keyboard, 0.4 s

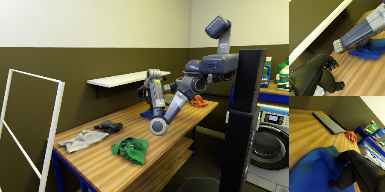R 90 514 1258, 11 99 11, 71 -15 69, 63, tips 15 8 124, 21 86 126, 4 86 125, -12 87 122, -28 89 109. L 5 324 1011, -4 100 8, 45 9 -89, 51, tips 15 -14 125, 21 -79 125, 4 -80 126, -12 -79 121, -27 -82 109. Base. Camera 1354, -1 28 96, 100 3 0

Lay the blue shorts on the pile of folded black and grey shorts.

R> w1
